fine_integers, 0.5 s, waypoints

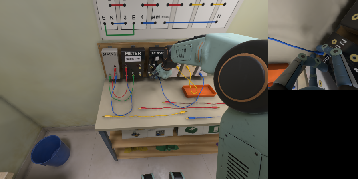R 611 8 76, 41 1 -91, 91 0 41, 28, tips 0 28 102, 17 10 147, -17 9 147. Base. Camera 75 205 535, 70 -4 -72, -6 -100 0
61132,848,7622,19933,19961,4301,2842,0,2808,10202,1662,971,14658,-1694,925,14679,0,0,0

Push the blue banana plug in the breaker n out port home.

61128,843,7617,19938,19965,4296,932,0,2799,10158,-607,-330,13427,592,-349,13451,-16,0,0
